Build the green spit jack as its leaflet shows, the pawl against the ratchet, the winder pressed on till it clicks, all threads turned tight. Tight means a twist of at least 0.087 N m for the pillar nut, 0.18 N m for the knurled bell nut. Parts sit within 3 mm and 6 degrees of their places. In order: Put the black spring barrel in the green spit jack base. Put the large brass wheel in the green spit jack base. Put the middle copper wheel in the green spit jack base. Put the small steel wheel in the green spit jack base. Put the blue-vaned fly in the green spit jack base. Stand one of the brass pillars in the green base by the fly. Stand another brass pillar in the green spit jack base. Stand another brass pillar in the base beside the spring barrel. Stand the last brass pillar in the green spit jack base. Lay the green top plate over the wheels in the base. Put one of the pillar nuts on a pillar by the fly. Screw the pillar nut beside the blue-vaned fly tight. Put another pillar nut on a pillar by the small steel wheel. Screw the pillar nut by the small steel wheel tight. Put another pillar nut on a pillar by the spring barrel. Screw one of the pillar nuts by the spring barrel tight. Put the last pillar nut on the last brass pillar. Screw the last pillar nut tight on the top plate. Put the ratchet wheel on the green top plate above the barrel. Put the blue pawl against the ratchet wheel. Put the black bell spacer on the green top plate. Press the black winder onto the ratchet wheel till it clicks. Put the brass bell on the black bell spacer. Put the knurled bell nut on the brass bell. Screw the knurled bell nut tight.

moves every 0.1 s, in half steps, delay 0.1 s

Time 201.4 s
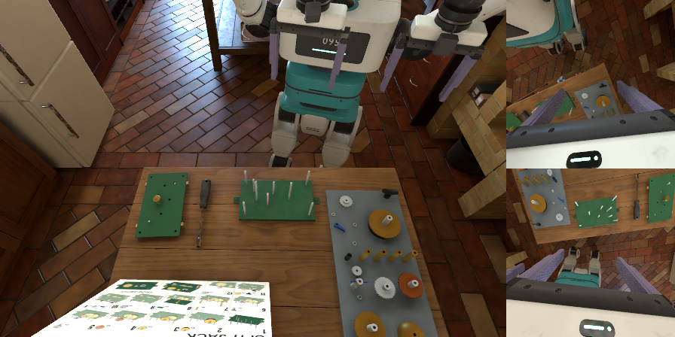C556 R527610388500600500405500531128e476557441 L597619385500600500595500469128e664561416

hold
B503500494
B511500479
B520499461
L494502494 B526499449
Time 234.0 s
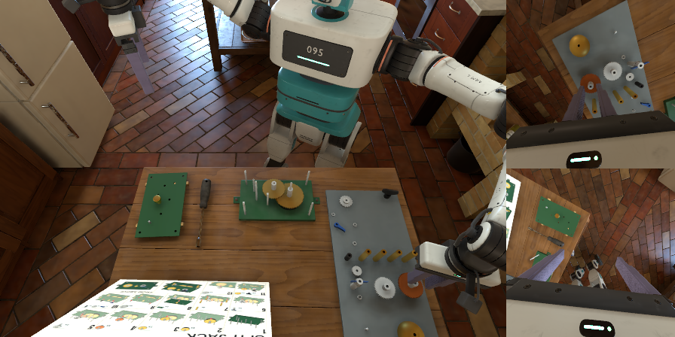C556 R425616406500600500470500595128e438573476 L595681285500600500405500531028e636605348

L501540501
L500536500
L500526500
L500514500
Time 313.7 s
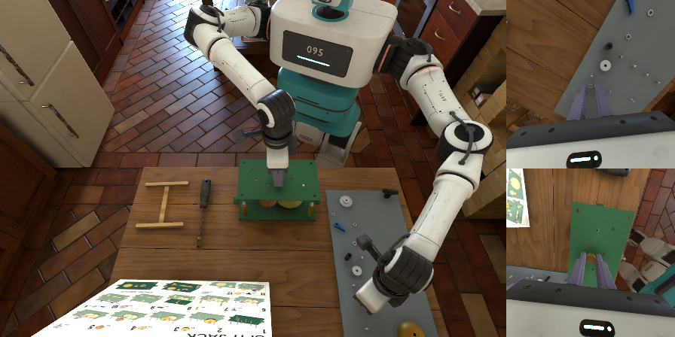C556 R513665351506600499503500600023e468589414 L565694280500600500579500561019e608616341

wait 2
R501502501501498501500
R501504501
R500508500
R500508500
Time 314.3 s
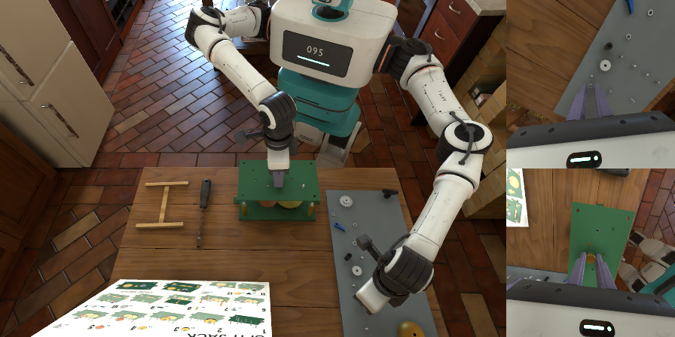C556 R513666351505600500503500600023e469590414 L565694280500600500579500561019e608616341

R501508501
R501508501
R499508501
R499508501
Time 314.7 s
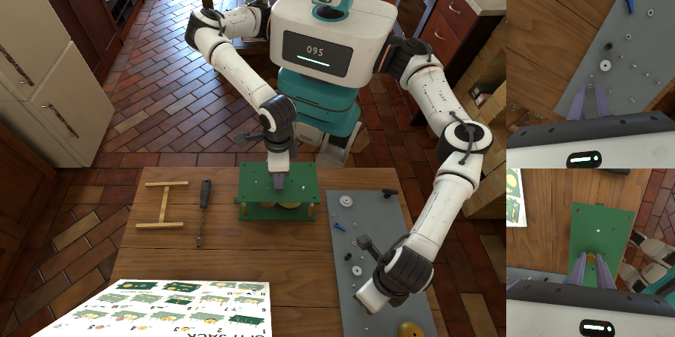C556 R513668351505600500502500600023e468591413 L565694280500600500579500561019e608616341

R500510500
R500510500
R500508500
R500508500
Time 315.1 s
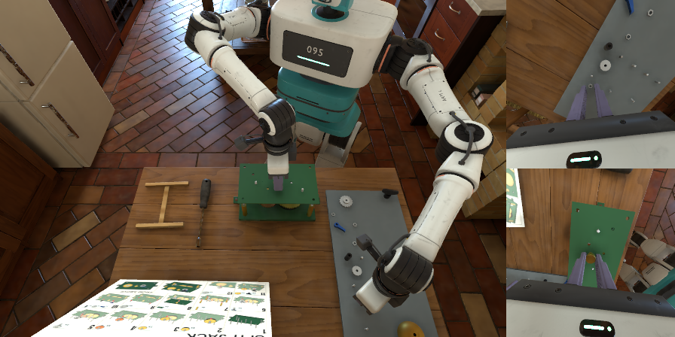C556 R513671351505600500503500600023e468592413 L565694280500600500579500561019e608616341

R500508500
R500508500
R500508500
R501508501
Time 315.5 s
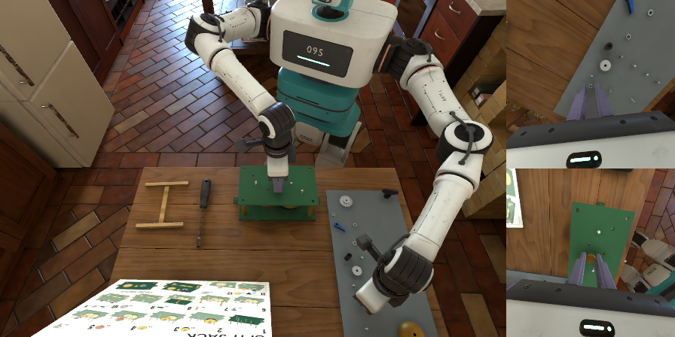C556 R513673351505600500503500600023e468593412 L565694280500600500579500561019e608616341

R501508501
R500508500
R500508500
R500508500
